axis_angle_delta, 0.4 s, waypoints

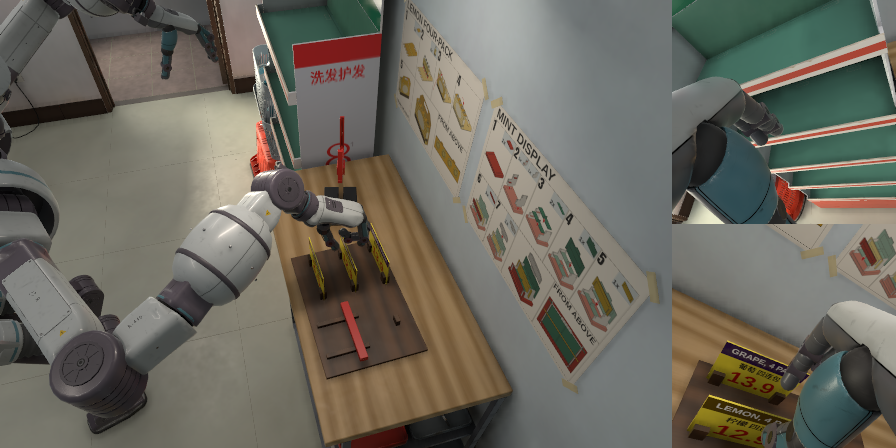R 682 -660 132, 12 -7 -99, 81 -57 14, 23, tips 22 28 153, 22 89 155, 9 54 93. L 657 -31 319, 0 0 -100, -100 0 0, 119, tips 21 14 152, 30 -130 154, 6 -130 154. Base. Camera 201 -1204 1005, 42 52 -74, 77 -64 0

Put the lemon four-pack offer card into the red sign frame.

right position: 0.3 0.2 -2.9; gripper: 1.0; thumb: 0.0 1.0 0.0; index: 0.1 -0.9 0.0; middle: 0.0 0.0 0.0
left position: 0.1 0.0 0.0
base: 0.0 0.0 0.0
